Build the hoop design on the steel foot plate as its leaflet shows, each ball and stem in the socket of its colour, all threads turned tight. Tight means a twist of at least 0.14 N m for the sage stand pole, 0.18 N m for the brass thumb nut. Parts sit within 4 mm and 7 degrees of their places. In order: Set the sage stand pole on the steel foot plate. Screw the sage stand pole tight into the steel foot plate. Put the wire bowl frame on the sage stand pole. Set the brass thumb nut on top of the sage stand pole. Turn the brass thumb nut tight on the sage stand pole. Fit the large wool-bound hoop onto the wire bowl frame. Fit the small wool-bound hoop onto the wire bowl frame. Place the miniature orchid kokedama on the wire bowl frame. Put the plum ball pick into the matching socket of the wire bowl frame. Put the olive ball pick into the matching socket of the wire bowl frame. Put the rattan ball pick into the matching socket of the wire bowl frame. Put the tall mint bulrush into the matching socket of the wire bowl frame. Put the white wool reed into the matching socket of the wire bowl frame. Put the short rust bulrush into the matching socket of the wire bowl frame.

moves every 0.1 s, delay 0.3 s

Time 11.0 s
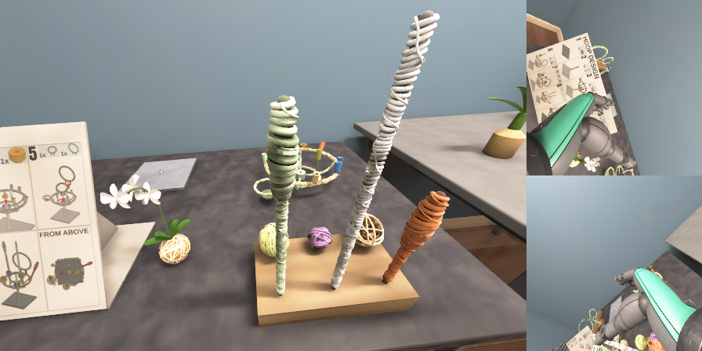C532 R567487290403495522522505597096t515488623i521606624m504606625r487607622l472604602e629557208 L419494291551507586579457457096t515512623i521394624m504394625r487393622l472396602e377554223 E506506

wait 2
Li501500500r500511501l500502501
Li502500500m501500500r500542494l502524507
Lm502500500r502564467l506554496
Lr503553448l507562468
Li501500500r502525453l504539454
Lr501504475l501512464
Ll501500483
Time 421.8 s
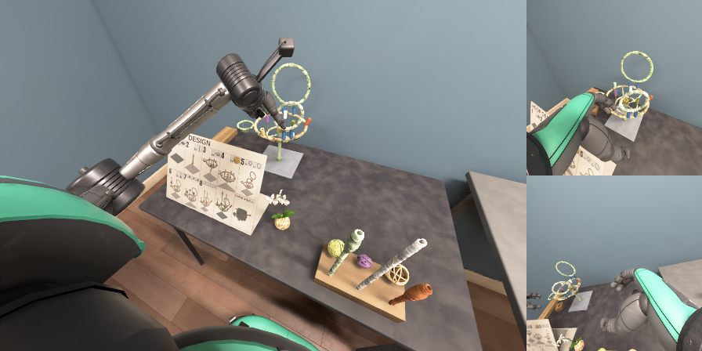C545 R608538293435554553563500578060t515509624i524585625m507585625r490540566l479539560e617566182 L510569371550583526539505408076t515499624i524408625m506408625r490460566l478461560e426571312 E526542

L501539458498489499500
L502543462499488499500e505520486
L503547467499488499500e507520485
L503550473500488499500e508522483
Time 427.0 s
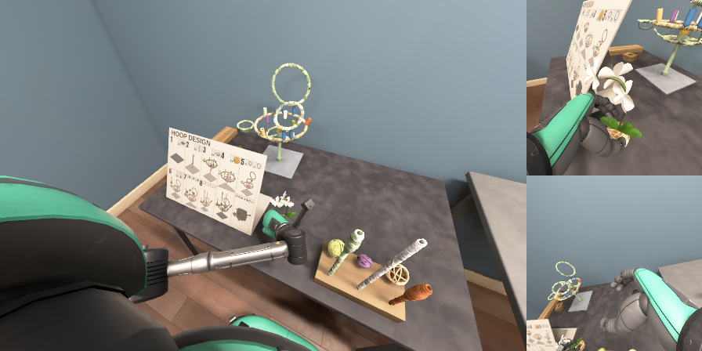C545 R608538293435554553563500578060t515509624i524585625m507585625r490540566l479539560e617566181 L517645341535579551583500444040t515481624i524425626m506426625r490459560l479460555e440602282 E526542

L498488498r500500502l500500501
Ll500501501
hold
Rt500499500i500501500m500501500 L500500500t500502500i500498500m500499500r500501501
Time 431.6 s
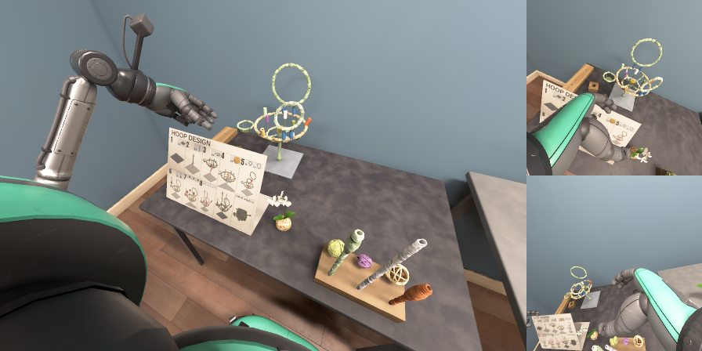C545 R597505274435554553563500578076t515501624i524592625m507593625r490540566l479539560e622551182 L468559359575566491511474404076t515499624i524408625m506407625r490460566l479461560e402578284 E526542

L489480497509506493500
L491482497508505494500
L493486498507505495500
L494489499505504496500
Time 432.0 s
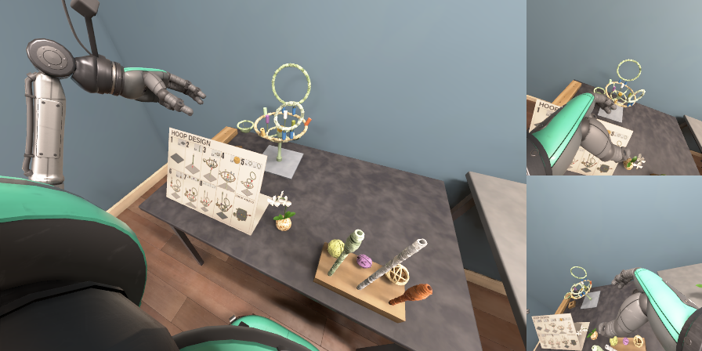C545 R597505274435554553563500578076t515501624i524592625m507593625r490540566l479539560e622551182 L462548358581558492498490401076t515499624i524408625m506407625r490460566l479461560e405582283 E526542

L496493499503502498500
hold
L500499500
hold
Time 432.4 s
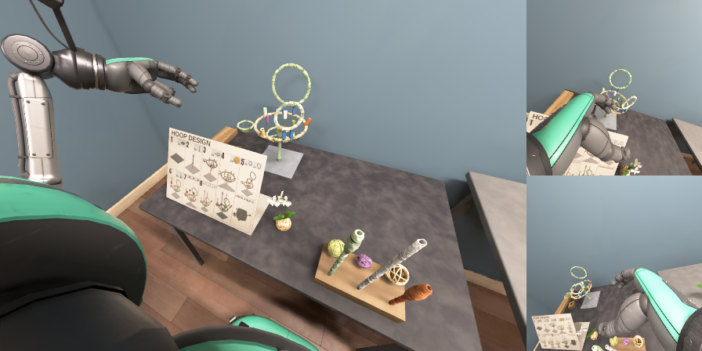C545 R597505274435554553563500578076t515501624i524592625m507593625r490540566l479539560e622551182 L459542357584553492491500400076t515499624i524408625m506407625r490460566l479461560e407584283 E526542

hold
B501504500
B504513500
B508524500
B511535500
R494499506 B514545501
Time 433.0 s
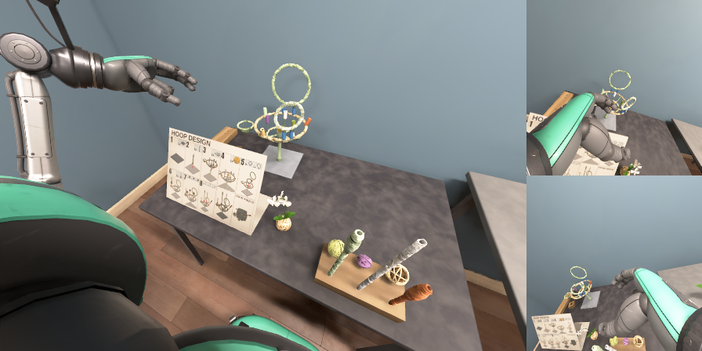C545 R597505274435554553563500578076t515501624i524592625m507593625r490540566l479539560e622551182 L459541357584553492491500400076t515499624i524408625m506407625r490460566l479461560e407584284 E526542

B516553501
B518558500
B519561500
B520563501
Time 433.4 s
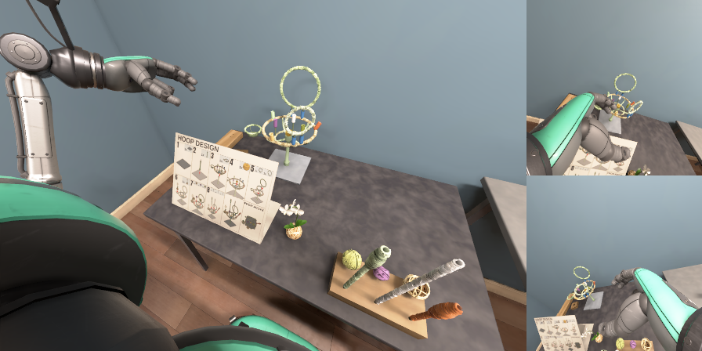C545 R597505274435554553563500578076t515501624i524592625m507593625r490540566l479539560e622551182 L459541357584553493491500400076t515499624i524408625m506407625r490460566l479461560e407584284 E526542

B519562501
B518558500
B517552500
B514545501
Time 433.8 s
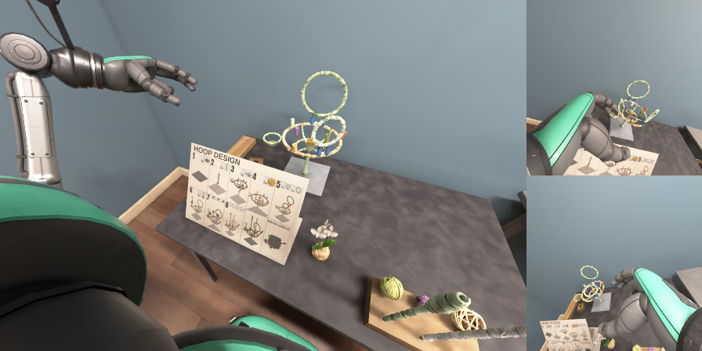C545 R596505274435554553563500578076t515501624i524592625m507593625r490540566l479539560e622551182 L459541357584553492491500400076t515499624i524408625m506407625r490460566l479461560e407584284 E526542

B511535501
B507523500
B504512500
hold
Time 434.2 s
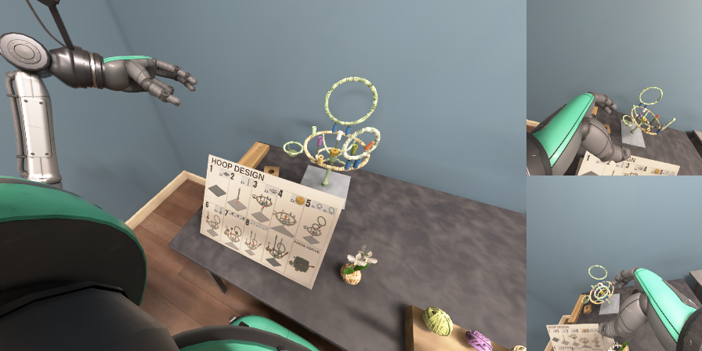C545 R596505274435555553563500578076t515501624i524592625m507593625r490540566l479539560e623551181 L459542357584553492491500400076t515499624i524408625m506407625r490460566l479461560e408583283 E526542

hold
hold
hold
hold
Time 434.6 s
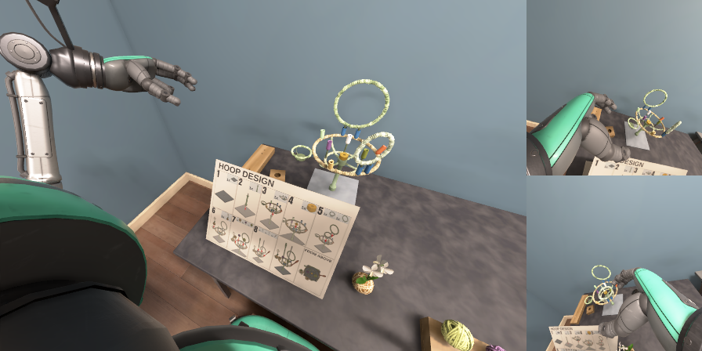C545 R596505274435554553563500578076t515501624i524592625m507593625r490540566l479539560e623551182 L459542357584553492491500400076t515499624i524408625m506407625r490460566l479461560e408584283 E526542

E496501
E476505
E445513
E416520
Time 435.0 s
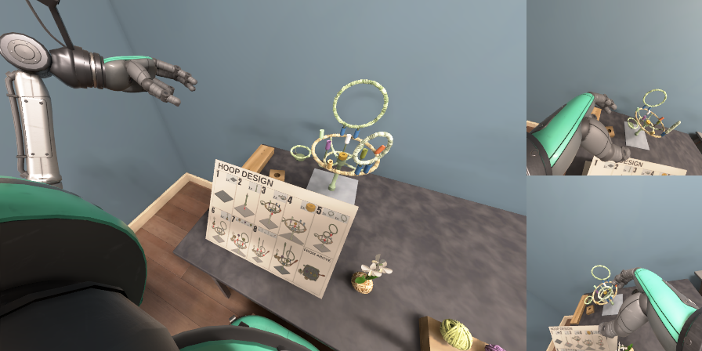C545 R596505274435554553563500578076t515501624i524592625m507593625r490540566l479539560e622551182 L459542357584553492491500400076t515499624i524408625m506407625r490460566l479461560e407584284 E526542

E401523
E409521
E436515
hold
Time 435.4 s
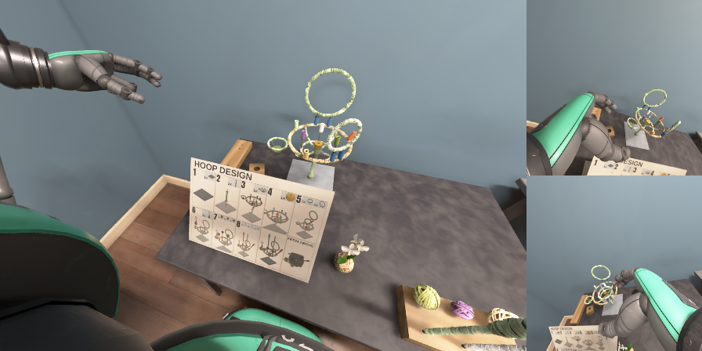C548 R587504290426554541548500588076t515501624i524592625m507593625r490540566l479539560e629550204 L437540347584553507509500400076t515499624i524408625m506407625r490460566l479461560e399583266 E515544

hold
hold
hold
hold
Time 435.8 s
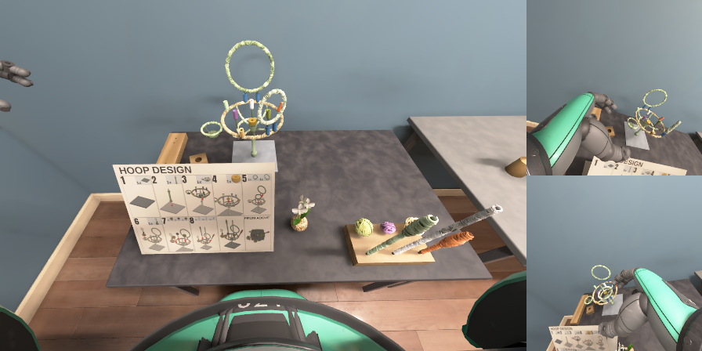C552 R565503313417554516518500598076t515501624i524592625m507593625r490540566l479539560e631548245 L404539321578553533539500408076t515499624i524408625m506407625r490460566l479461560e394581232 E497549

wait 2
R499500500
R496500501500498499500
R492500502500496498500
R488501502499494497500e502489502
R485502503499492496500e502485503
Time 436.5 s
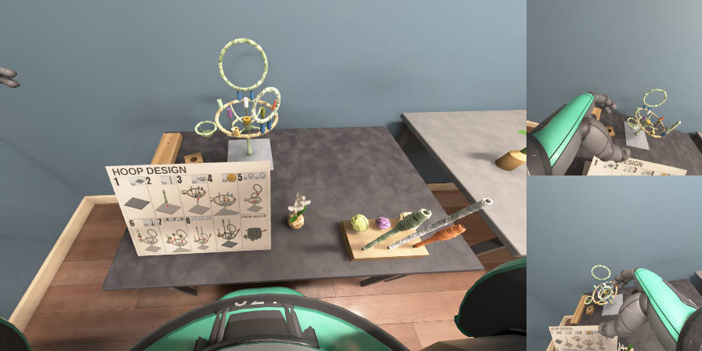C552 R563503314417554514517500599076t515501624i524592625m507593625r490540566l479539560e631548247 L403539320577553535541500409076t515499624i524408625m506407625r490460566l479461560e394581230 E496549

R483503504499491496500e501481504
R483504506498491496500e502478501
R485505507497491496500e502475499
R488507509497492496500
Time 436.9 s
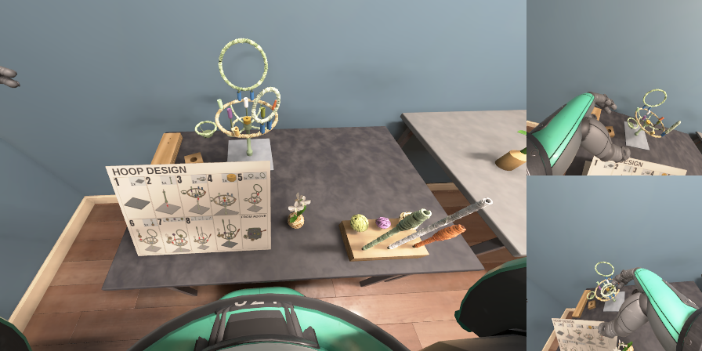C552 R558503315419558507508500600076t515501624i524592625m507593625r490540566l479539560e631543248 L403539320577553535541500409076t515499624i524408625m506407625r490460566l479461560e394581230 E496549

R493507511498494497500
R499507512498497498500e500472487
R507507514498500500500e498473485
R516505516498503501500e498475481
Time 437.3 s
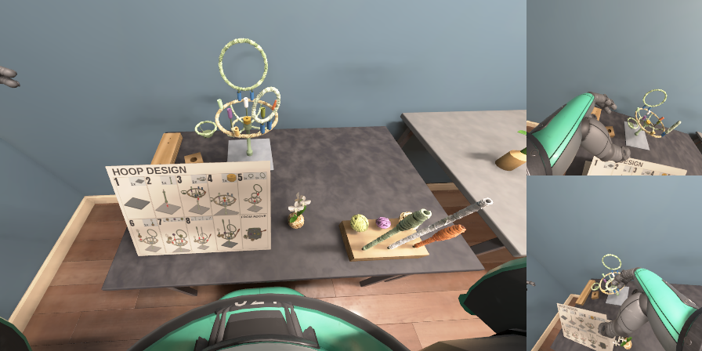C552 R552506318423563494495504600076t515501624i524592625m507593625r490540566l479539560e632532247 L403539320577553535541500409076t515499624i524408625m506407625r490460566l479461560e394581230 E496549

R524505517499505502500e497477477
R532503517500508503500e496479474
R538502515501510503500e495482473
R542500512502511504500e494485472
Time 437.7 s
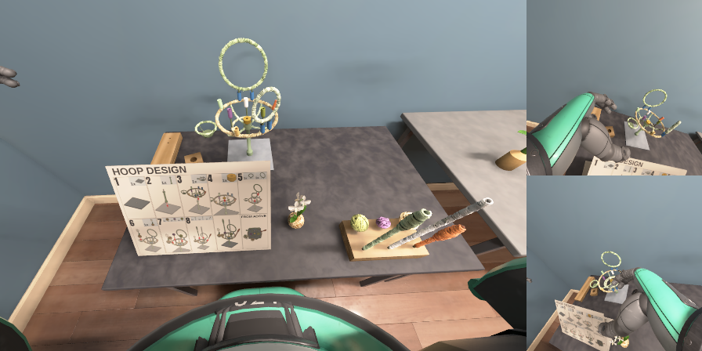C552 R554509323424564490493507600076t515501624i524592625m507593625r490540566l479539560e632520240 L403539320577553535541500409076t515499624i524408625m506407625r490460566l479461560e394581230 E496549

R545499510503512504500e494488472
R545499507504512504500e494492474
R542498503504511504500e494494477
R537499501503510503500e495497481
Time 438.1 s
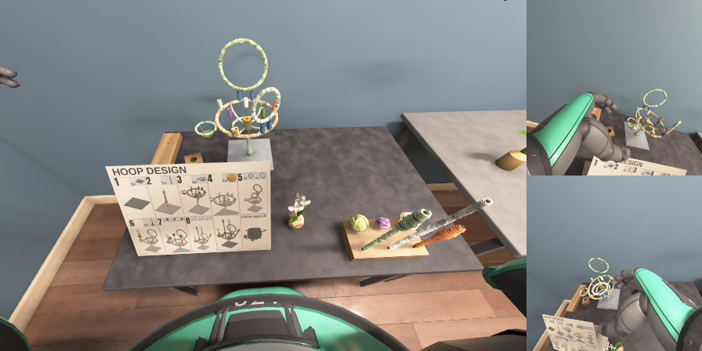C552 R570510330420560502506505600076t515501624i524592625m507593625r490540566l479539560e630512229 L403539320577553535541500409076t515499624i524408625m506407625r490460566l479461560e394581230 E496549

R529499500502508502500e496498485
R520500499501506502500e497498490
R511500500501503501500e498499494
Re499499498
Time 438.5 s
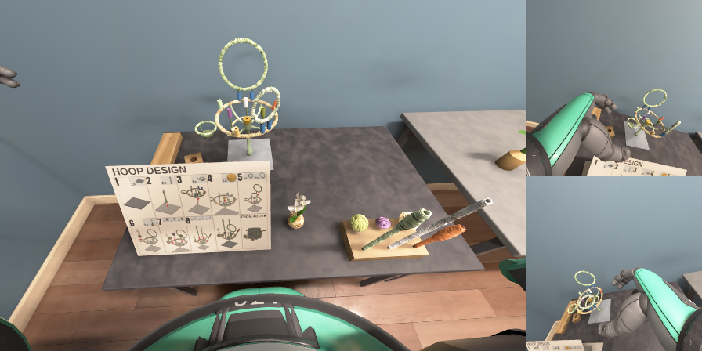C552 R588509333418555518522501597076t515501624i524592625m507593625r490540566l479539560e627510220 L403539320577553535541500409076t515499624i524408625m506407625r490460566l479461560e394581231 E496549

hold
hold
hold
hold
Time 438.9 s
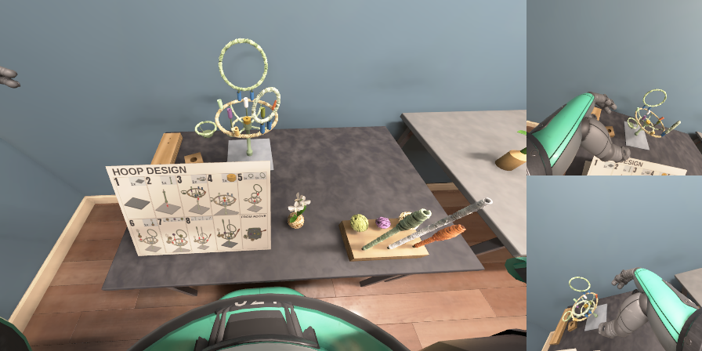C552 R593509333418553523527500596076t515501624i524592625m507593625r490540566l479539560e626509217 L403539320577553535541500409076t515499624i524408625m506407625r490460566l479461560e394581230 E496549

R497498501500501500500
R492494503
R485490507500501500500
R478487510500501500500
R470484512
R463481513501501501500
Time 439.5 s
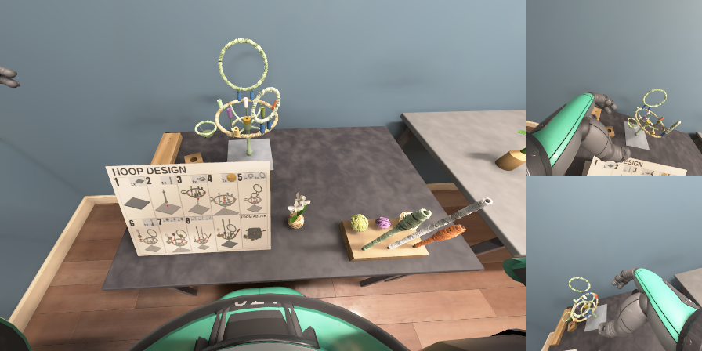C552 R592508333419553524528500596076t515501624i524592625m507593625r490540566l479539560e626509217 L403539320577553535541500409076t515499624i524408625m506407625r490460566l479461560e394581231 E496549

R457480513502500502500
R453481511502499503500
R451482508502498504500e494485518
R451484506502498505500e495488519
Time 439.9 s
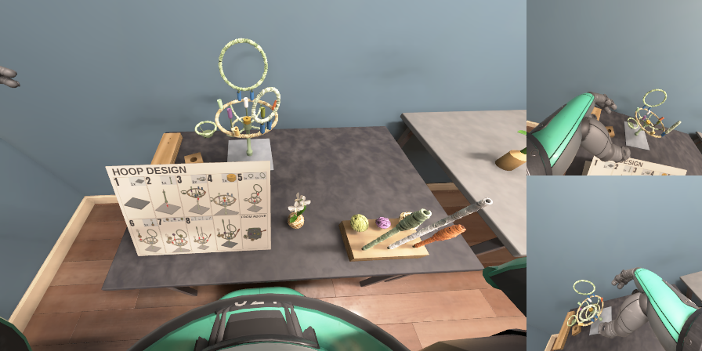C552 R580501338419553525529500596076t515501624i524592625m507593625r490540566l479539560e626504223 L403539320577553535541500409076t515499624i524408625m506407625r490460566l479461560e394581230 E496549

R454486503501497506500e497492518
R461488501501497506500e498494516
R469491499501497506500e498497513
R478493499501498505500e499499509
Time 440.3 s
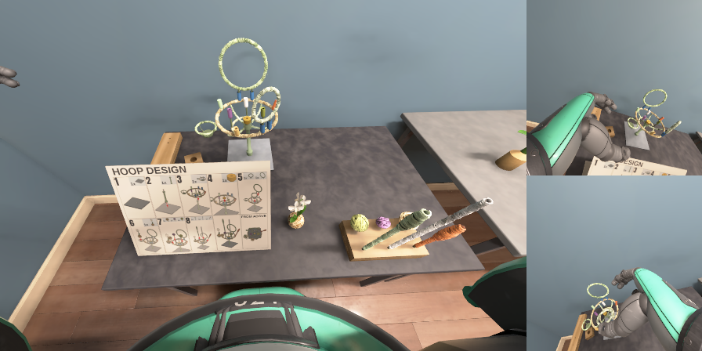C552 R559493342416548524527499596076t515501624i524592625m507593625r490540566l479539560e623497231 L403539319577553535541500409076t515499624i524408625m506407625r490460566l479461560e394581230 E496549

R488496499
R496498499500499501500
hold
hold
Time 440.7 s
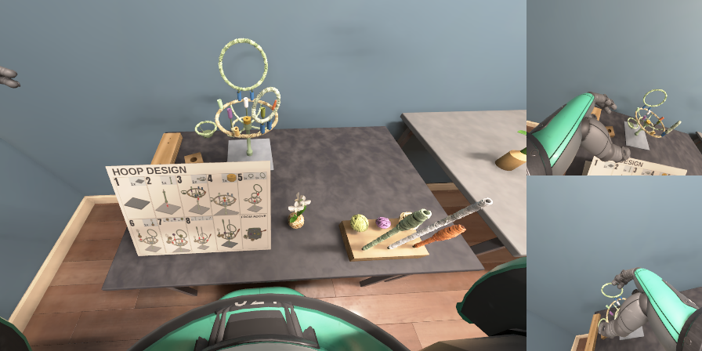C552 R545489342411541521523500597076t515501624i524592625m507593625r490540566l479539560e622495237 L403539320577553535541500409076t515499624i524408625m506407625r490460566l479461560e394581230 E496549

hold
R500500501
R497504504500502499500e498496502
R490511510499504497500e494491507
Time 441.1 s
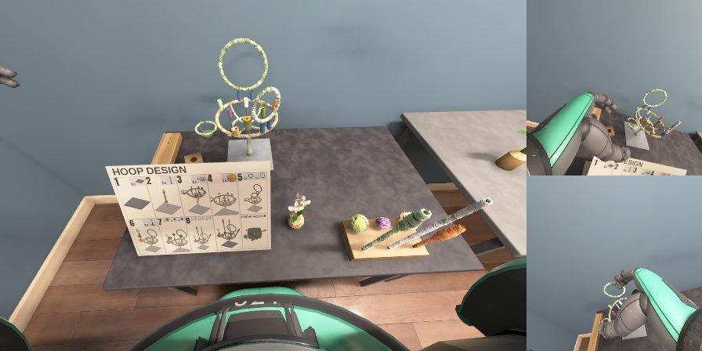C552 R544489342411541520522500598076t515501624i524592625m507593625r490540566l479539560e622495238 L403539320577553535541500409076t515499624i524408625m506407625r490460566l479461560e394581230 E496549

R480518516499505496500e489486514
R471524518499505496500e486483520
R466525515499503497500e485484522
R469521510500500498500e486487519
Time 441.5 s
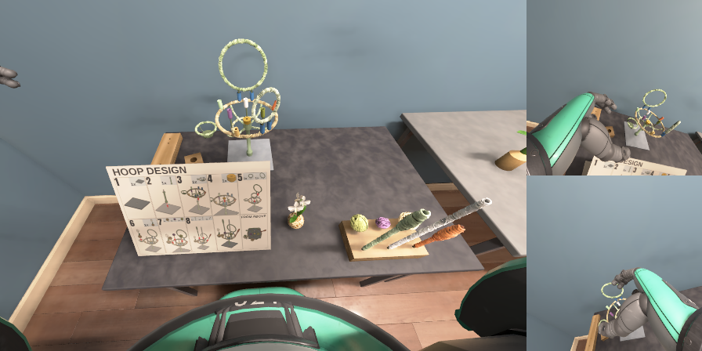C552 R541492345413543523525500597076t515501624i524592625m507593625r490540566l479539560e621493239 L403539320577553535541500409076t515499624i524408625m506407625r490460566l479461560e394581231 E496549

R479514504e491493513
R491505501
hold
hold
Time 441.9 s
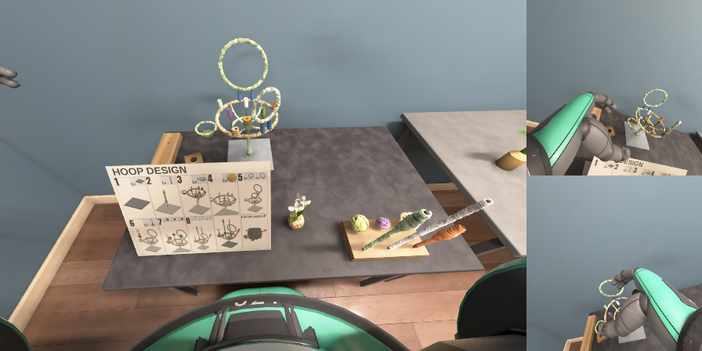C552 R528502351415547524528500596076t515501624i524592625m507593625r490540566l479539560e615487248 L403539320577553535541500409076t515499624i524408625m506407625r490460566l479461560e394581230 E496549

hold
R500500500
R504501499
R515504498500501500500e508508493
R527508497501502501500e514514486
